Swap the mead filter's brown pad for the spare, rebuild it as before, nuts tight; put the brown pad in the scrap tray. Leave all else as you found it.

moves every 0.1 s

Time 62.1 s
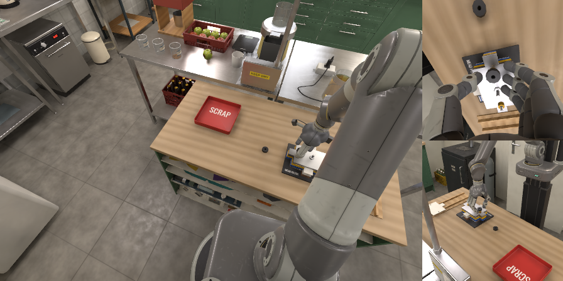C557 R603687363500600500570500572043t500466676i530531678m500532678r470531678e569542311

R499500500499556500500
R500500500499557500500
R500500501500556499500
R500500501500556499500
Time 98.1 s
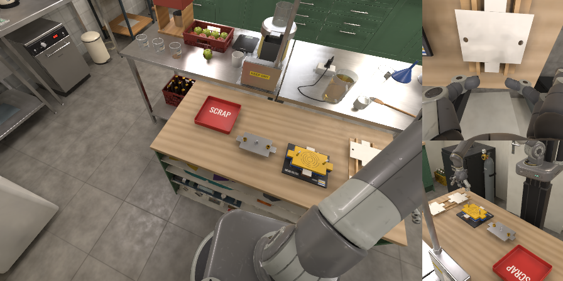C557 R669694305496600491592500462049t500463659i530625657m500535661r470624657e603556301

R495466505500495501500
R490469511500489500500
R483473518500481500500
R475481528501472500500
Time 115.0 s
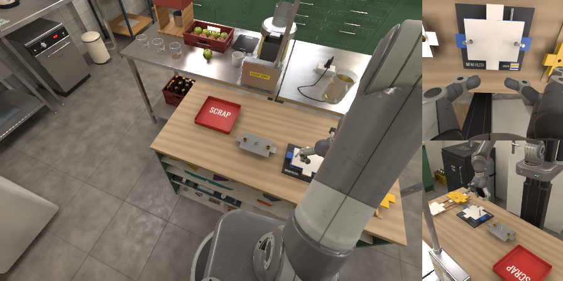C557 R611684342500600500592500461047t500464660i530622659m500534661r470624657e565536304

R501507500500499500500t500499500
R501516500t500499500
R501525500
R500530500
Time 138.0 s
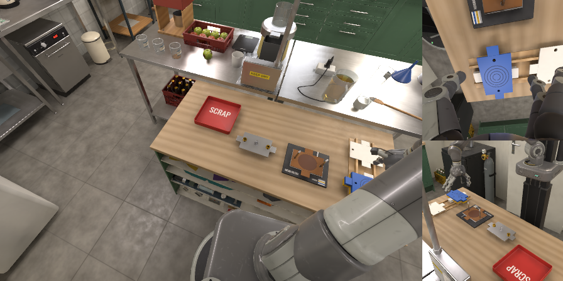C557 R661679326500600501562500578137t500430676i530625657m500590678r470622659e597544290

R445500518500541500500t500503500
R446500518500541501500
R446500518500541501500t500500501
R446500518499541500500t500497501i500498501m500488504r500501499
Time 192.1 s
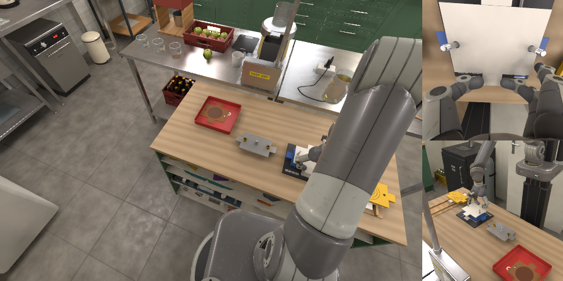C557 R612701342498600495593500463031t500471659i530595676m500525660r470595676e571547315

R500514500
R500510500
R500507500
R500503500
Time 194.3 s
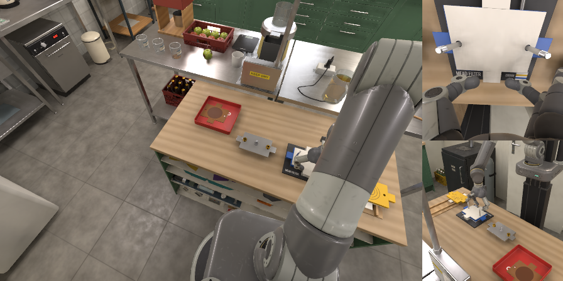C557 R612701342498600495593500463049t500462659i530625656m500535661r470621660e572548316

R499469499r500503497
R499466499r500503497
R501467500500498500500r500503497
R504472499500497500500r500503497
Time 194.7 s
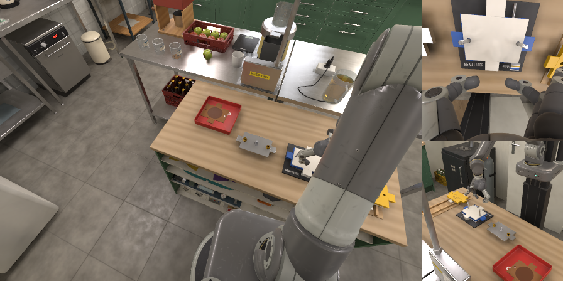C557 R612686342499600496594500465049t500462659i530625657m500535661r470619662e567540308

R512478496500491500500
R525483493500481500500r500503497
R539488488500471500500r500503497
R550494485500463500500r500503497
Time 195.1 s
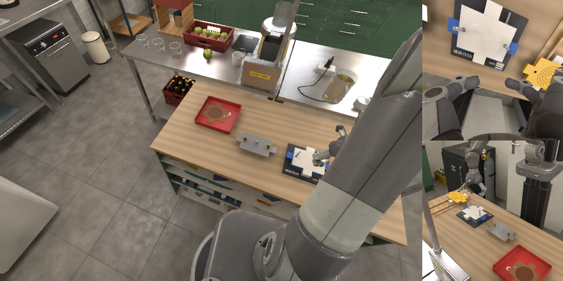C557 R623680339500600496600499491049t500462659i530625657m500535661r470617664e571537302

R554498483501459500500
R554500482502459500500r500505496
R554500482502459500500r500506495
R554500483501459500500r500505496
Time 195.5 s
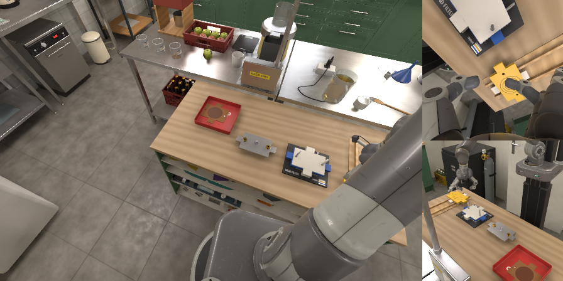C557 R650679331502600499581499559049t500462659i530625657m500535661r470619662e587540295

R553500483501460500500r500505496
R550503484502462500500r500505496
R547508484502464500500r500505496
R539517487501470500500
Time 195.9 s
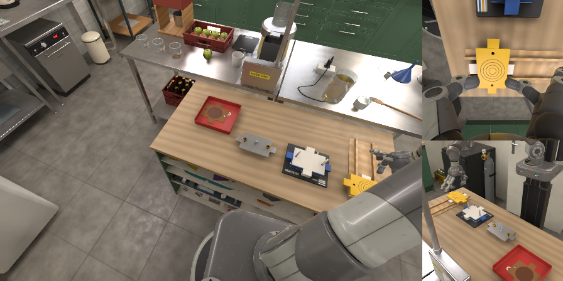C557 R672682324501600501536498593049t500462659i530625657m500535661r470624658e604547287

R530527491501477500500
R520532495500485500500r500502498
R511532497500492499500
R504525498501496499500
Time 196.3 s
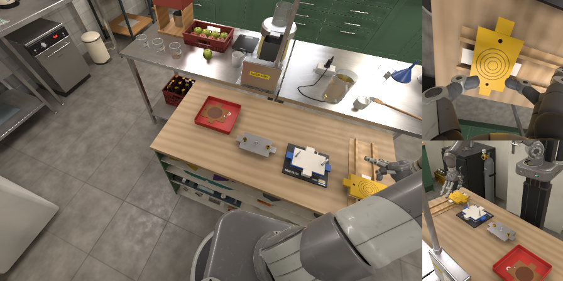C557 R679695321499600502516498599049t500462659i530625657m500535661r470623659e615559285

R501516499
R500508500500500499500
hold
hold
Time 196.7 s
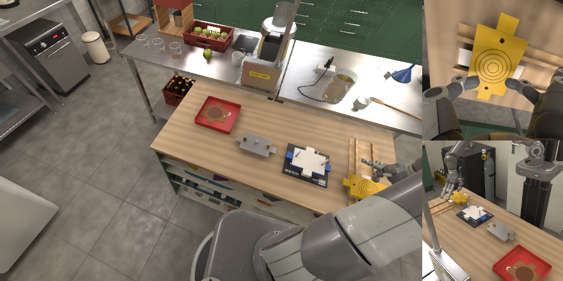C557 R680699321500600502515498599049t500462659i530625657m500535661r470623659e617561285

hold
Rt500501500
Rt500497504i500497502m500504504r500499500
Rt500485513i500488509m500518513r500492506
Rt500464519i500477516m500538518r500483512
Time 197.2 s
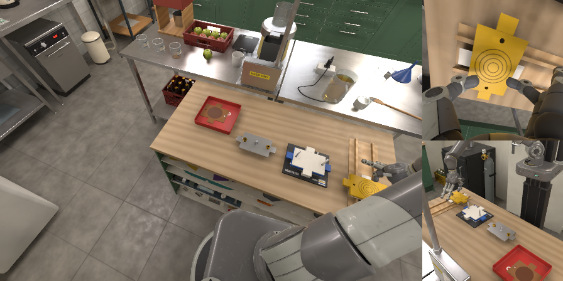C557 R680699321500600502515498599059t500458664i530620661m500541666r470618663e617561285

Rt500457515i500472517m500547513r500476514
Rt500461504i500477512m500531505r500484508
Rt500477498
Rt500488497m500507499r500500499
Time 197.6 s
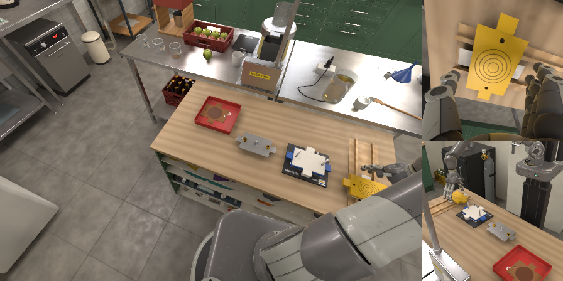C557 R680699321500600502515498599146t500415678i530593677m500585679r470594678e617561285

Rr500498500
Rt500499500i500497501m500505499r500498501
Rt500497497i500498500m500506498r500500499
Rt500496496r500497500
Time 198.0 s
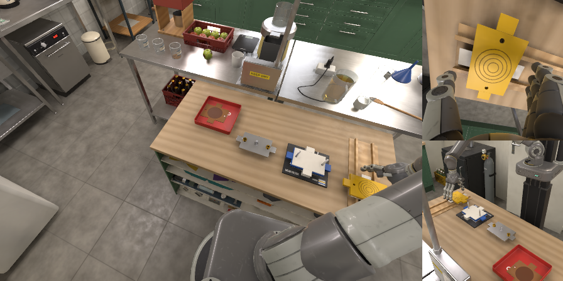C557 R680699321500600502515498599152t500408676i530590678m500591678r470592678e617561285

Ri500498499m500504498
Rt500499499i500497500r500494502
Rt500503500i500496500r500493501
Rt500504501i500495500r500494501
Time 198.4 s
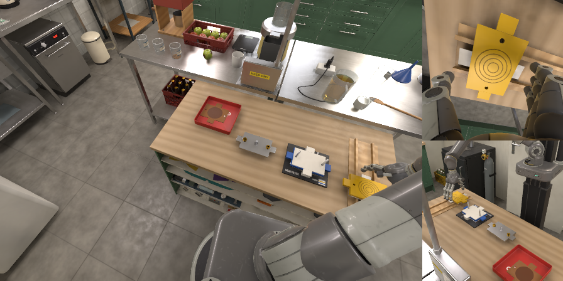C557 R680699321500600502515498599152t500406673i530586678m500596676r470587679e617561285

Rt500504501i500495500r500494501
Rt500505501i500494500r500494501
Rt500505501i500493500r500494501
Rt500505501r500494500
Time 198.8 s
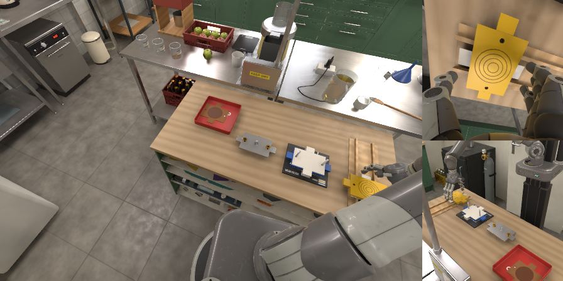C557 R680699321500600502515498599152t500412674i530576678m500596676r470578680e617561285

Rt500505501r500495500
Rt500505501r500495500
Rt500505501r500494500
R500502500t500505501r500494500
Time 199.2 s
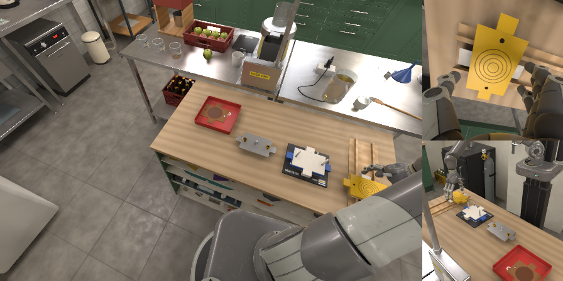C557 R680699321500600502515498599152t500418676i530575678m500596676r470571680e617561285

R499505500t500505500r500494499
R499506501t500505500r500495499
R500507501t500505500r500495499
R500507500r500494499
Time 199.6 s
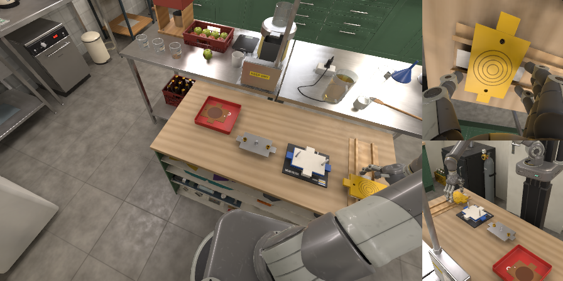C557 R680701322500600502515498599149t500423676i530575678m500596676r470565679e618563286

R500506500
R500505500
R500504500
R499504500
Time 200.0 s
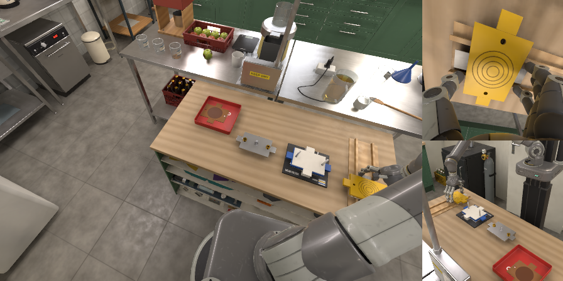C557 R680704321500600502515498599147t500425676i530575678m500596676r470561678e619564286

R499504500
R500503500
hold
R500502499500500500500t500501500
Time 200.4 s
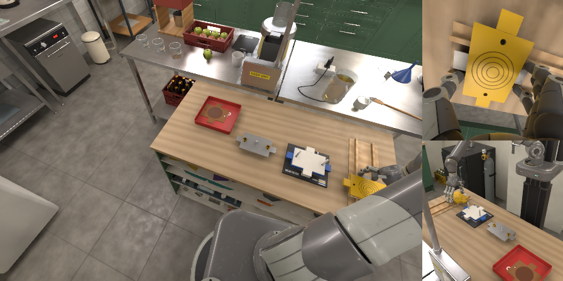C557 R680704322500600501515499599148t500425676i530575678m500596676r470561678e619565287

Rt500504499
Rt500501500i500496500r500496500
R500501500t500499500i500482502r500483500
Rt500504501i500482502r500483500
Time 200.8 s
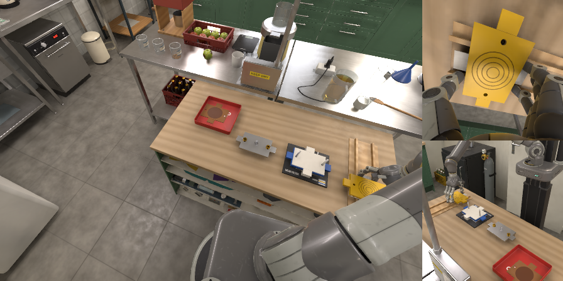C557 R679705322500600501515499599148t500425675i530567679m500596676r470554678e619565287

Rt500520502i500482501r500483499
Ri500482501r500483498
Ri500482500r500483498
hold
hold
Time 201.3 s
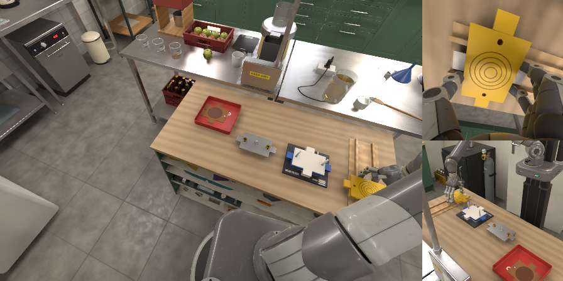C557 R679704322500600501515499599146t500427676i530563679m500596676r470549678e619565287

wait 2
R500498499
R500495499
R500490500
R500485500
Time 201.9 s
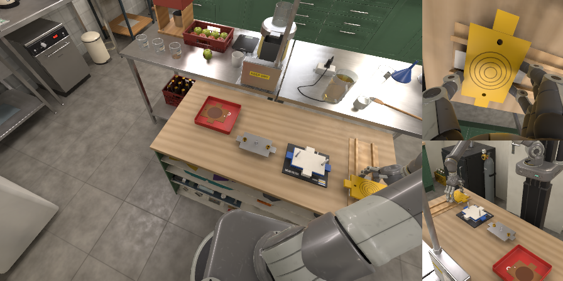C557 R679702321500600502515498599146t500427676i530562679m500596676r470548678e618563286

R500477500
R500471500
R498468501
R495469503
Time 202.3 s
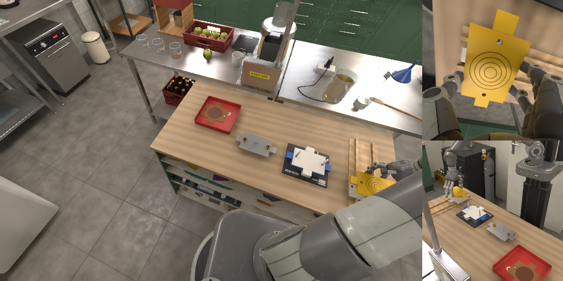C557 R679691322501600502515498599146t500427676i530562679m500596676r470548678e614556284

R488472508
R480477513
R469484519
R461491525
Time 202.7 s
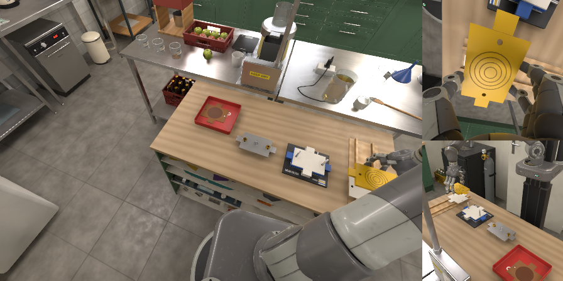C557 R670681327501600502515498599146t500427676i530562679m500596676r470548678e605548285

R457496527
R455498528
R455499528
R455499528
